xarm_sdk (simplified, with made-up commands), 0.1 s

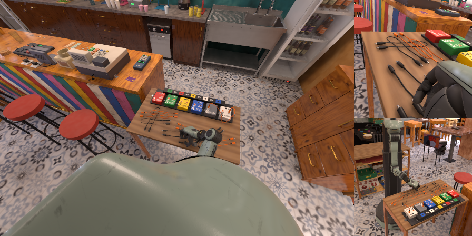R 372 205 31, -35 16 -92, 42 91 0, 14, tips 22 33 129, 23 80 130, 8 53 89, -13 49 80. Base. Head 38 57. Camera 86 43 817, 44 34 -84, 61 -79 0
arm.set_servo_cartesian([371.6, 205.3, 31.4, -179.8, -22.7, 155.0])
arm.set_gripper_position(106)
arm.move_thumb(22.3, 32.9, 128.6)
arm.move_index(23.1, 80.0, 130.4)
arm.move_middle(8.3, 52.9, 89.4)
arm.move_ring(-13.5, 48.7, 79.7)
base.move(0.0, 0.0, 0.0)
head.move(37.5, 56.6)

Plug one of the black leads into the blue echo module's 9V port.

arm.set_servo_cartesian([360.5, 213.4, 15.0, -180.2, -23.3, 155.0])
arm.set_gripper_position(108)
arm.move_thumb(22.3, 32.7, 128.6)
arm.move_index(23.1, 80.2, 130.3)
arm.move_middle(8.3, 52.9, 88.9)
arm.move_ring(-13.4, 48.5, 79.5)
head.move(37.4, 56.6)
